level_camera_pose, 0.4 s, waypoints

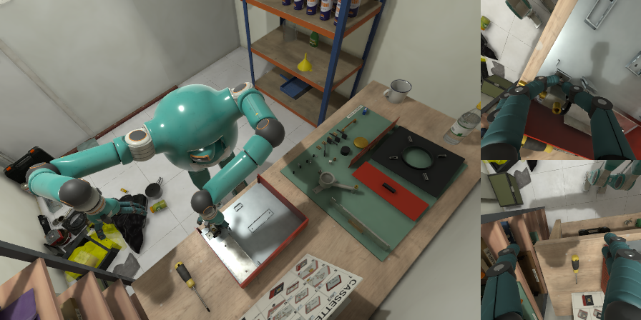R -499 756 277, -1 100 0, 81 1 58, 126, tips 0 -75 146, 12 74 147, -12 74 147. L -211 925 311, -1 100 1, 94 1 -33, 35, tips 0 10 146, 12 -10 147, -12 -74 146. Base. Camera 972, -11 83 54, 99 13 0
R375689319499600500581501558126t500500500i500500500m500500500 L447731328499600501594501467035t500500500i500500500m500500500 B500500500

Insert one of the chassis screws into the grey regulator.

L448733328499600502594502467032t500499500i500502500m500501500
